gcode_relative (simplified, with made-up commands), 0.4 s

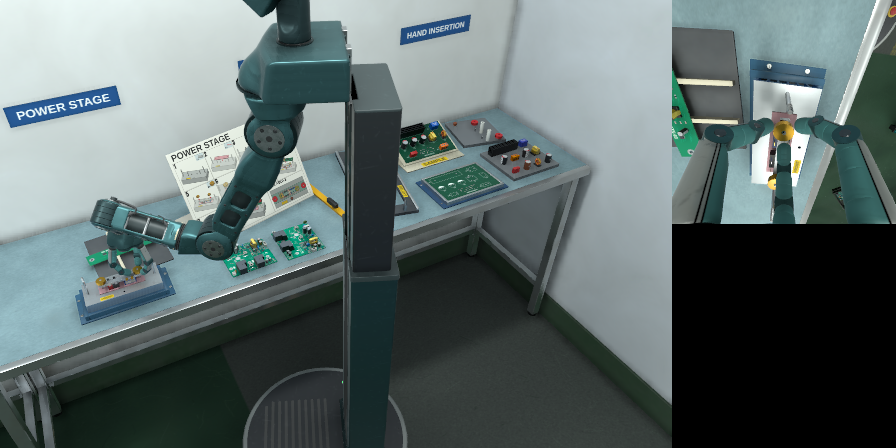R 491 -142 85, -1 1 -100, 0 100 1, 29, tips 0 -23 152, 20 12 152, -20 11 152. Base. Camera 27 1038 1145, -5 -78 -62, -100 7 -1

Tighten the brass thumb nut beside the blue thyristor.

G91 G1 X0.6 Y-1.0 Z-0.7 A-0.1 B-0.3 C19.2 S30.5
M100 (thumb) 0.0 0.2 1.0
